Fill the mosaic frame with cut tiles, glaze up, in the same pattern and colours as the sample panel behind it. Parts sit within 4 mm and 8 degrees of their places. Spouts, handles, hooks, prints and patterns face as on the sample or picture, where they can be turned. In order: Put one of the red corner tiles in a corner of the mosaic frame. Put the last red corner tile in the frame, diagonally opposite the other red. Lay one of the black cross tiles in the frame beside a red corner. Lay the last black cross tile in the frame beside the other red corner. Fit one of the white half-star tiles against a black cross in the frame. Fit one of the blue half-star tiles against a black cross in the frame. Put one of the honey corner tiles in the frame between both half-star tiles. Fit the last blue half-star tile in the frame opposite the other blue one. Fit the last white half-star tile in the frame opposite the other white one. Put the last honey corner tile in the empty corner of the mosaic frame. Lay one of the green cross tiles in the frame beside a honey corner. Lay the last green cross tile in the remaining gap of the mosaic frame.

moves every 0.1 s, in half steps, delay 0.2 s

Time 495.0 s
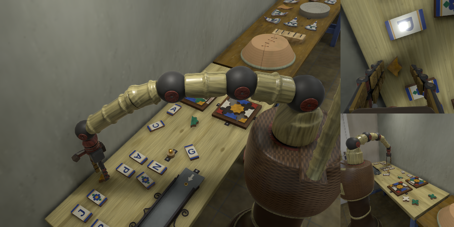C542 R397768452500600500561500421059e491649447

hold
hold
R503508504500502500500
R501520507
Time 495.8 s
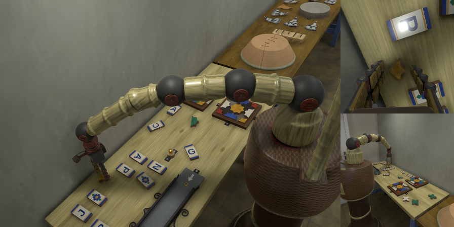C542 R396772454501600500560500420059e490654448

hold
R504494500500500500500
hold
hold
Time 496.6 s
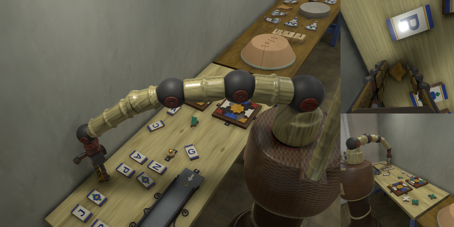C542 R396774454500600500560500420040e490656448

hold
R504494500500500500494
R504482500
R506464501
R514438508499502502500
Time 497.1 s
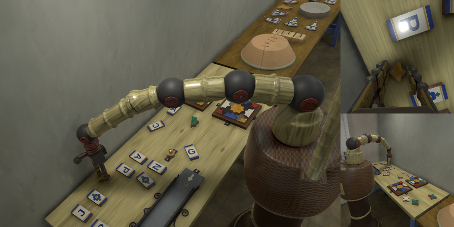C542 R396774454501600500560500420039e490656448

R529422518500504500500
R555420541500506500500
R581436560500508500500
R600460572498508499500
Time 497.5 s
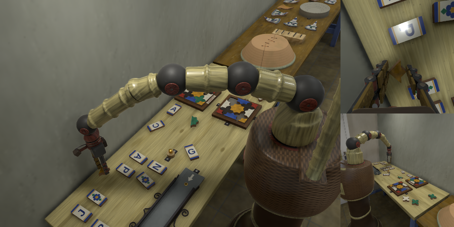C542 R400761456499600500558501419039e492643449

R604478577499508497500
R606494578500508496500
R604496577501508498500
R605498575501508498500
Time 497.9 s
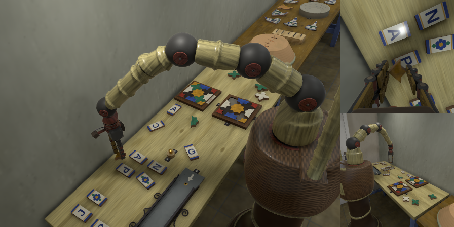C542 R421754472499600500553500415039e501620457

R607496576501508498500
R606496578501508498500
R606496578501508498500
R604496577499508497500
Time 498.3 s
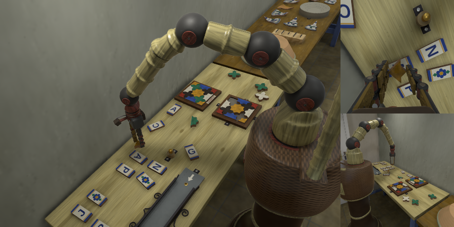C542 R443754488499600500548501412039e511609467

R604496577499508497500
R604496577501508498500
R607498576501508498500
R605496575500508500500
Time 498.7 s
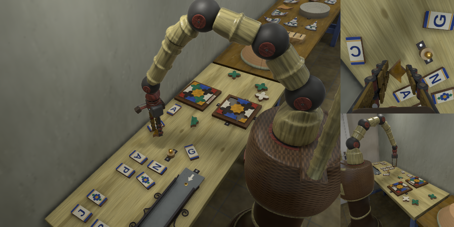C542 R465754505500600500543500410039e521601477

R605496575500508500500
R602496576501508498500
R603498574501508498500
R602498576501508498500
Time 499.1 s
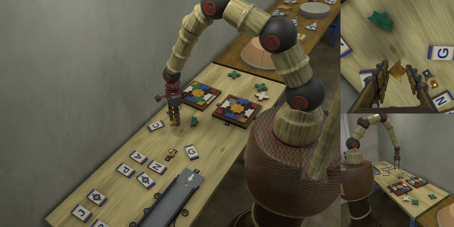C542 R487754521499600499537500407039e532597488

R603498574501508498500
R602496576503508499500
R603496574503508499500
R604496572501508498500
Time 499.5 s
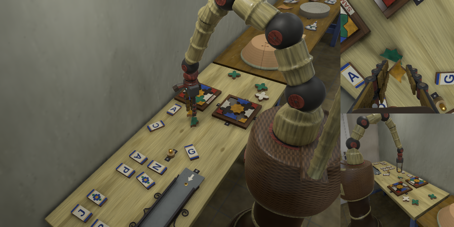C542 R509754537499600499532499405039e544595499

R603496574501508498500
R600496575501508498500
R600498575501508498500
R602498576502508496500
